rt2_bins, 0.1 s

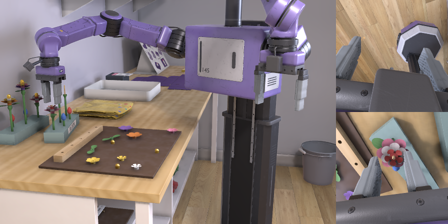R 569 -412 152, 0 0 -100, 28 -96 0, 37. L 456 401 254, 0 0 -100, 0 -100 0, 94. Base. Camera 1353 845 484, -72 -64 -26, -67 74 0

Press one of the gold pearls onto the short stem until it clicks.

0 123 141 129 128 128 128 154 128 128 128 128 128 128 0 128 128 128
